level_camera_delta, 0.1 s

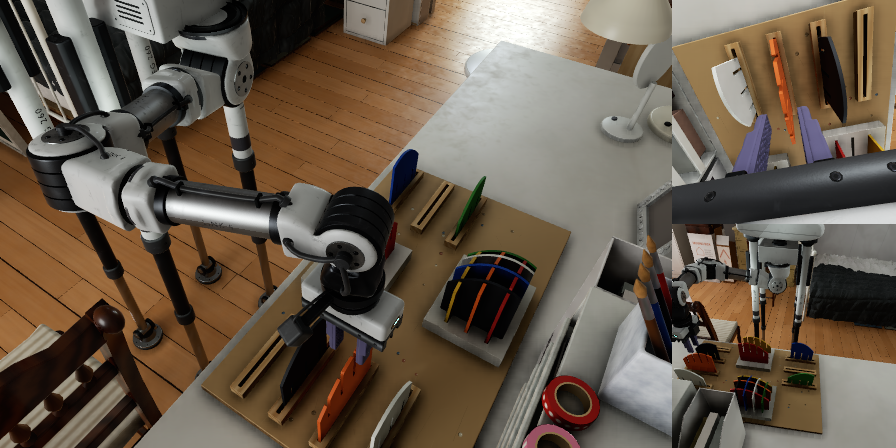R 21 581 323, 0 100 0, -84 0 55, 29. Base. Camera 773, 0 73 68, 100 -1 0

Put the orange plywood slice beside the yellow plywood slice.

R499513497499500500502 B500500500
